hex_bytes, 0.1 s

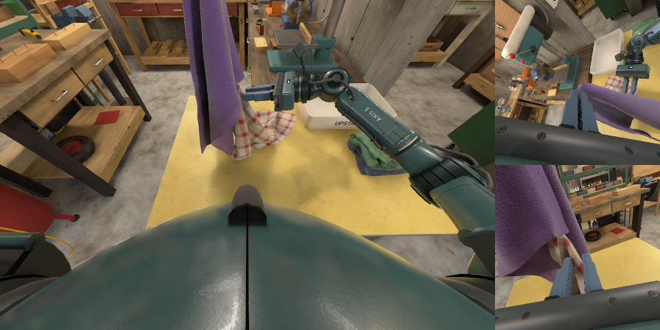R 5 263 429, -96 22 20, 20 1 98, 16. L -90 -48 394, 64 47 61, 1 79 -62, 3. Base. Head 0 54. Camera 1323, 0 81 58, 100 0 0

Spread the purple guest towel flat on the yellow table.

800800800800800800B4E800800800800800800FF6800800800800800
